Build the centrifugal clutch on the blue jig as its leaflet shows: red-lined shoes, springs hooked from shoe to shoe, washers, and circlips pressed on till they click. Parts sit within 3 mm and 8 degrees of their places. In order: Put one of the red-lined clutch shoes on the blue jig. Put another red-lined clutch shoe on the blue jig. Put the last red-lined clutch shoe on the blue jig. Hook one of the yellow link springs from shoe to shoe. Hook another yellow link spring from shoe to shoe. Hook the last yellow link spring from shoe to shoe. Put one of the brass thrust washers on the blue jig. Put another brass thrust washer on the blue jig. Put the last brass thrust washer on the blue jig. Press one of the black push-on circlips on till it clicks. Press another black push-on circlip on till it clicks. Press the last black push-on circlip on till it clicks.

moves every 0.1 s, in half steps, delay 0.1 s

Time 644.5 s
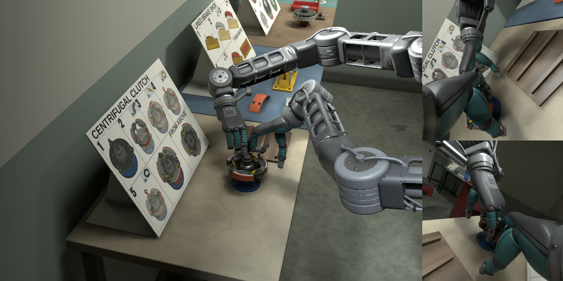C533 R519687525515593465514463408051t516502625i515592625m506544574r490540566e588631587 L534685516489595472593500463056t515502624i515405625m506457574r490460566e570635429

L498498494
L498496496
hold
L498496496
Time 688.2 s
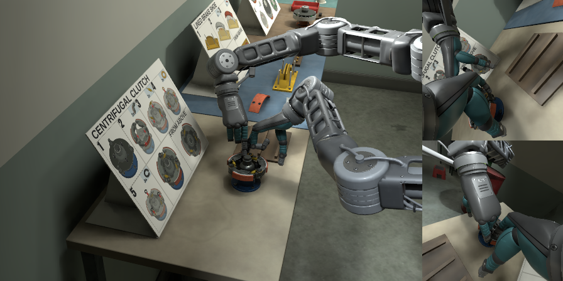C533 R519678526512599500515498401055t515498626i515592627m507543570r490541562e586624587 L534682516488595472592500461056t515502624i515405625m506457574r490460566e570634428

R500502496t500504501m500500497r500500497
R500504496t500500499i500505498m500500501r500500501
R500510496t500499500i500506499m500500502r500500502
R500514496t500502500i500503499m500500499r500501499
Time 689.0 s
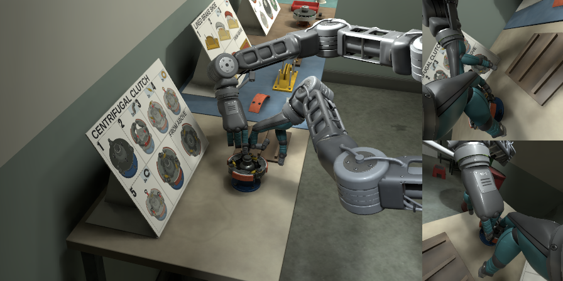C533 R519682526512599500515498401057t515498625i515596626m507543573r490540565e586625587 L534682516488595472592500461056t515502624i515405625m506457574r490460566e570634428

R500508496t500505501i500494501m500500498r500500498
Rm500500497r500500497
Rm500500497
Rt500502500i500497500m500500497r500500497
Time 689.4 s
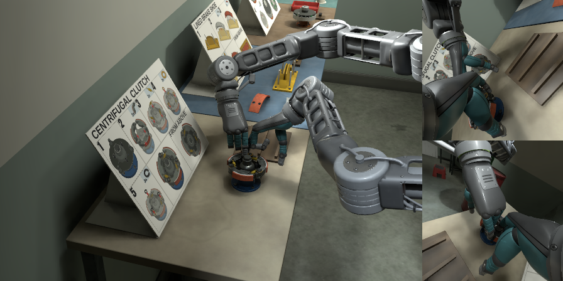C533 R519683526512599499515498401052t515502626i515593627m507543572r490541563e586626587 L534682516488595472592500461056t515502624i515405625m506457574r490460566e570634428

Rm500500497r500500497
Rm500500497
Rt500490499i500509499m500500505r500500505
Ri500510498
R498500498i500509498
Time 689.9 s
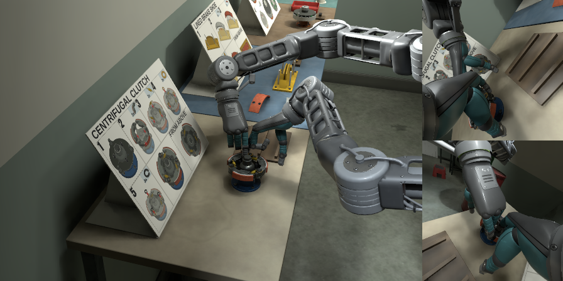C533 R519683526512599500515498401053t515501626i515595626m507543569r490540561e586626587 L534682516488595472592500461056t515502624i515405625m506457574r490460566e570634428

R498500496
R498500498i500507498e498492500
R500502496i500507498
R500502496
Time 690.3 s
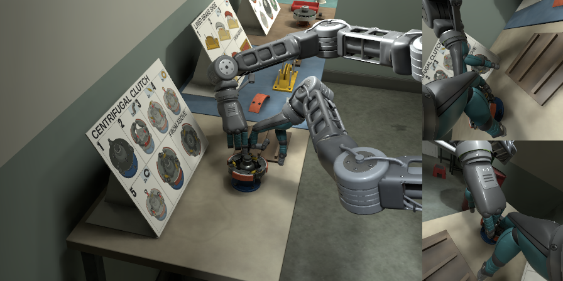C533 R519683526512599500516498401063t515493625i515599626m507544574r490541566e586625587 L534682516488595472592500461056t515502624i515405625m506457574r490460566e570634428

R500504494i499507498
R500506494
hold
Li497505500
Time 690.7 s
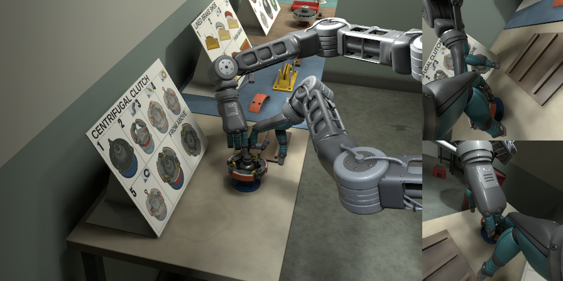C533 R519683527512599499515498401064t515493625i515600626m507544574r490541566e586625587 L534682516488595472592500461056t515502624i515405625m506457574r490460566e570634428

hold
Ri499507498
hold
Ri499507497 Li496504500
hold
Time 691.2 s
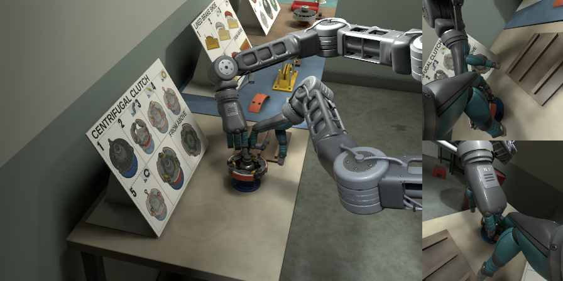C533 R519684527512599499516497401064t515493625i515600625m507544574r490541566e586625587 L534682516488595472592500461055t515502624i515405625m506457574r490460566e570634428

hold
R498504494i499507498
hold
R500504494
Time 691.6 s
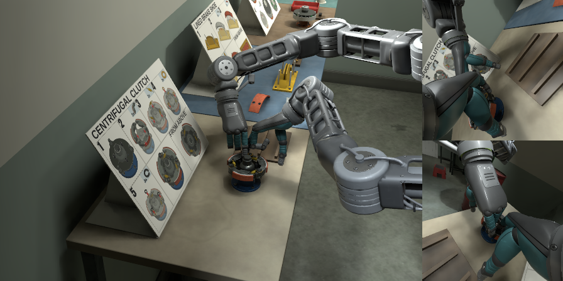C533 R519684527512599499516498401064t515493625i515601625m507544574r490541566e586625587 L534682516488595472592500461056t515502624i515405625m506457574r490460566e570634428

Rt500503500i500503499
Rt500504500i500499500 Li496504501
Ri500498501
Rt500503500
Ri500494501m500500499r500500499 Li496504500
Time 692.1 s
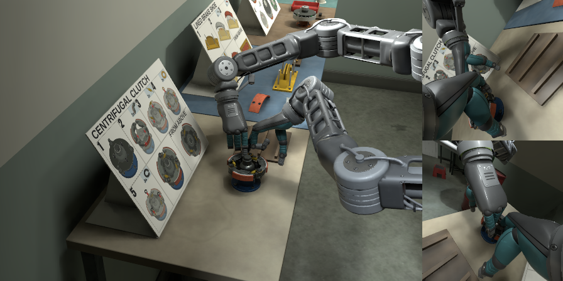C533 R519684527512599499516497401059t515497625i515600626m507544574r490541566e586625587 L534682516488595472592500461056t515502624i515405626m506457574r490460566e570634428

Rt500505501i500492501m500500497r500500497
Ri500492501
Rt500505501i500493501m500500497r500500497
Ri500493501m500500497r500500497
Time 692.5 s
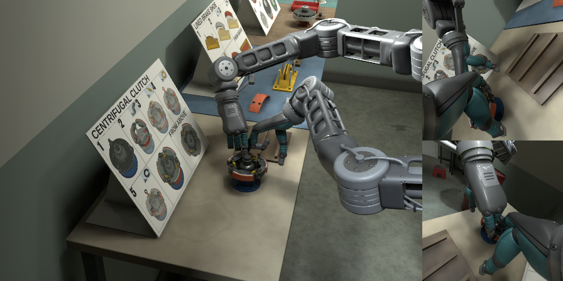C533 R519684526512599499516497401053t515502626i515596626m507544572r490541563e586625587 L534682516488595472592500461056t515502624i515404626m506457574r490460566e570634428

Rm500500497r500500497
Rm500500497r500500497 Li496504499
Rm500500497r500501497
Rm500500497
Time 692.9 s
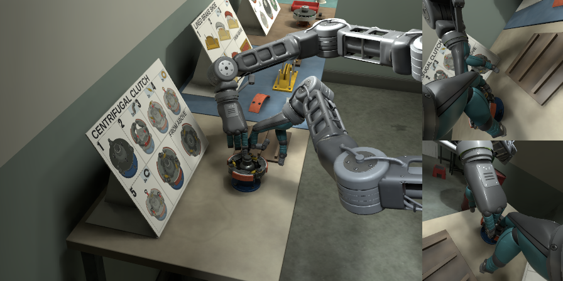C533 R519684526512599499516497401050t515504626i515595626m507544568r490541559e586625587 L534682516488595472592500461056t515502624i515404625m506457574r490460566e570634428

Li496505500
Rm500501498r500501499
hold
hold
hold
hold
Li496506501
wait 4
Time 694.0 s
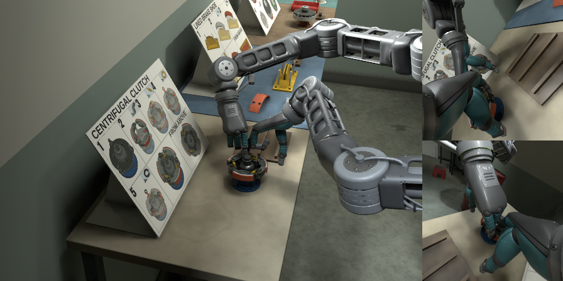C533 R519684526512599499516497401051t515504626i515595626m507545564r490542557e586625587 L534682516488595472592500461056t515502624i515405625m506457574r490460566e570634428

hold
hold
hold
hold
hold
hold
hold
Li495506500
hold
hold
hold
hold
hold
hold
hold
hold
hold
hold
Li495505500
hold
hold
hold
hold
hold
hold
hold
Rt499498500i500496501
Rt499500500i500495501
Ri500494501
Rt500501500
hold
hold
hold
hold
hold
hold
hold
hold
hold
hold
hold
hold
hold
hold
hold
Li496506500
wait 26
Li495506501
hold
hold
hold
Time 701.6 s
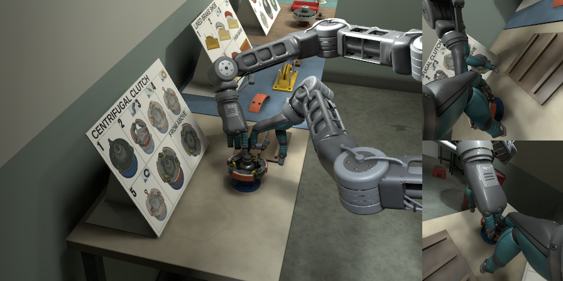C533 R519684526512599499516497401051t515504626i515595626m507545564r490542557e586625587 L534682516488595472592500461056t515502624i515405626m506457574r490460566e570634428

hold
hold
Li496505499
hold
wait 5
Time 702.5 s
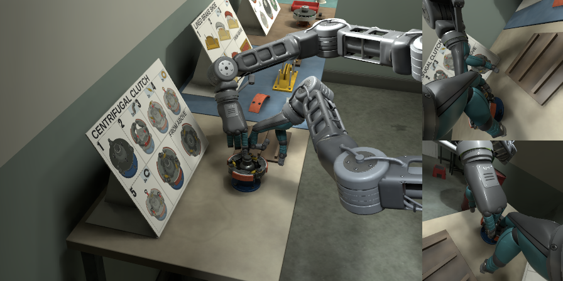C533 R519684526512599499516497401051t515504626i515595626m507545564r490542557e586625587 L534682516488595472592500461056t515502624i515404625m506457574r490460566e570634428

hold
hold
Li495506501
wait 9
R498502500 Li496506499
hold
hold
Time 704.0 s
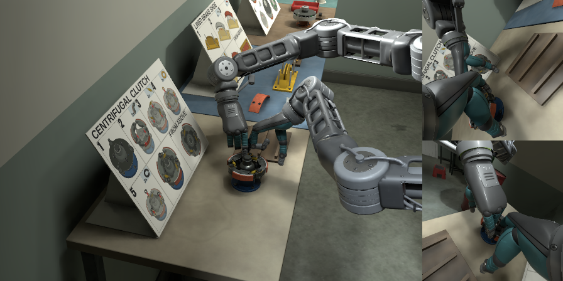C533 R519684526512599499516497401051t515504626i515595626m507545564r490542557e586625587 L534682516488595472592500461056t515502624i515405626m506457574r490460566e570634428

R500500500
hold
R498498500
Li496506501
R498496500
R498494500
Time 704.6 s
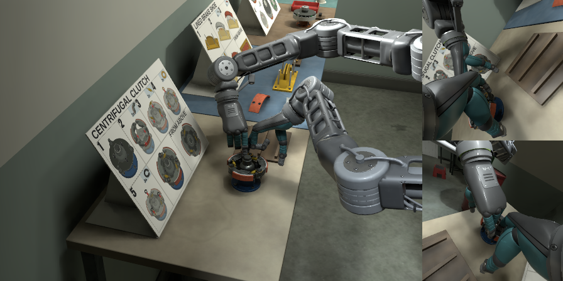C533 R519684526512599499516498401051t515504626i515594626m507545564r490542557e586625587 L534682516488595472592500461056t515502624i515404625m506457574r490460566e570634428

hold
R498496500 Li496507501
R498496502t500497499i500498500m500499502r500499502
Rt500493499i500503500m500500506r500499505
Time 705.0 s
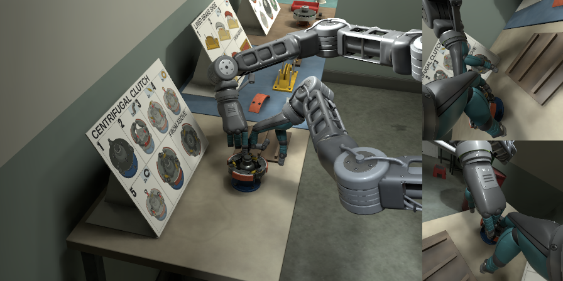C533 R519683526512599500516498401051t515504626i515594626m507545564r490542557e586625587 L534682516488595472592500461056t515502624i515405626m506457574r490460566e570634428

R498496500t500490499i500505500r500500507
Ri500504499m500500506r500499506
Ri500502499m500499505r500499504
hold
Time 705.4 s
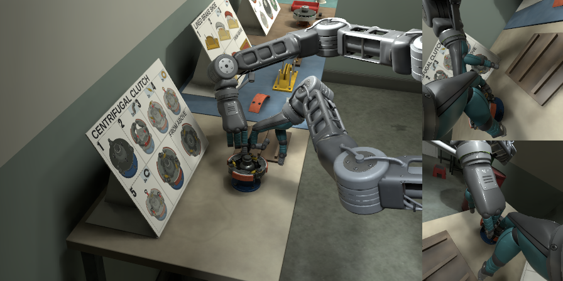C533 R519683527512599500515498401063t515494625i515599626m507544572r490541565e586625587 L534682516488595472592500461056t515502624i515405626m506457574r490460566e570634428

hold
R500502498i500504499 Li496506499
R500504498
hold
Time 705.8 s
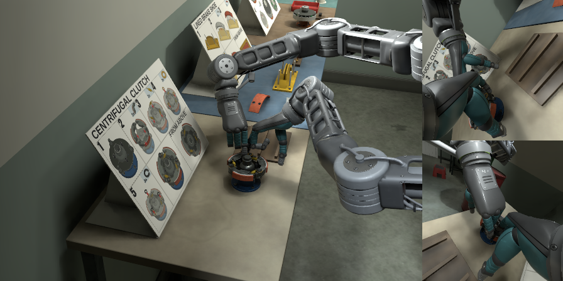C533 R519683527512599500515498401063t515494625i515599626m507543574r490540566e586625587 L534682516488595472592500461056t515502624i515405625m506457574r490460566e570634428

R500506496
R500508496 Li495506500
R500508494i500502499
R500508494i501502499 Li495505501
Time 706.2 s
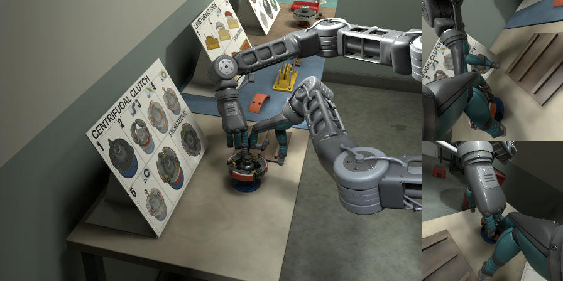C533 R519683527512599499515498401063t515494625i515601625m507543574r490540566e586625587 L534682516488595472592500461056t515502624i515405625m506457574r490460566e570634428

hold
R500508496i500503498
R500510498i500504498
Ri500505497
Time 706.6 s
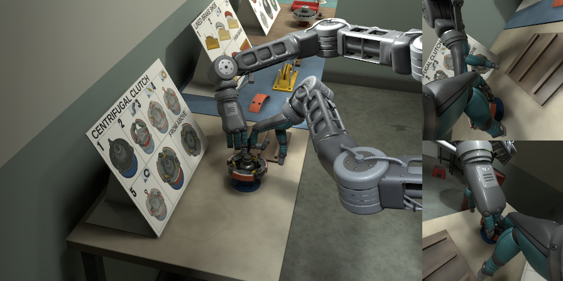C533 R519683527512599499515497401063t515494625i516599626m507543574r490540566e586625587 L534682516488595472592500461056t515502624i515405626m506457574r490460566e570634428

Ri499506497
Ri499507496
Ri499508496 Li496505500
Ri499509496
Rt500501500i499506498
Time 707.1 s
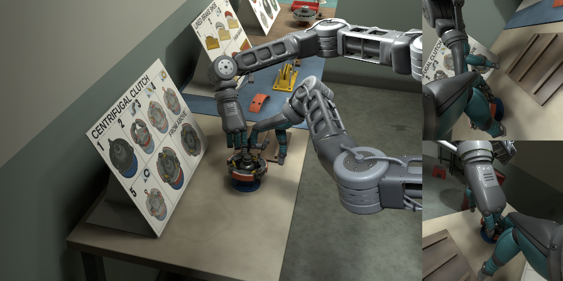C533 R519684527512599499516497401063t515494625i516601625m507543574r490540566e586625587 L534682516488595472592500461055t515502624i515405626m506457574r490460566e570634428

R502506492t500503501i499498501m500500499r500500499
R502504490t500504501i499495501m500500497r500500497
R502504488t500505501i500494502 Li496504499
R500504492t500505501i500494502m500500497r500500497
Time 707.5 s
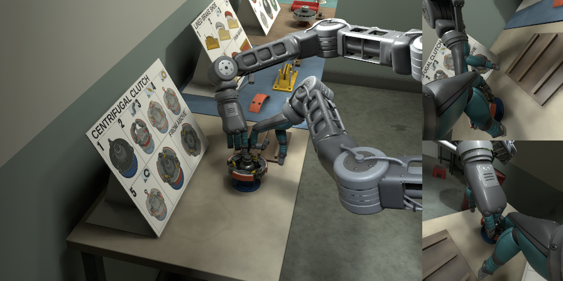C533 R519684526512599499516497401059t515497626i515598626m507543572r490541564e586625587 L534682516488595472592500461056t515502624i515405626m506457574r490460566e570634428

Rm500500497r500500497
Rm500500497r500500497 Li496505500
Ri500498501m500500497r500500497
Rm500500497r500501498 Li496505501
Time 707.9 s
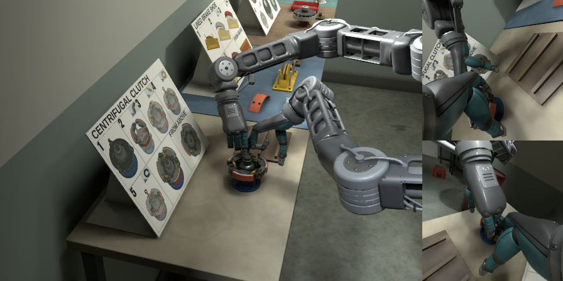C533 R519684526512599499516497401054t515501626i515596627m507543569r490541560e586625587 L534682516488595472592500461056t515502624i515404625m506457574r490460566e570634428

R500506498m500500497
Rm500501498r500501499
R500506500i500498500m500501498r499501499
hold
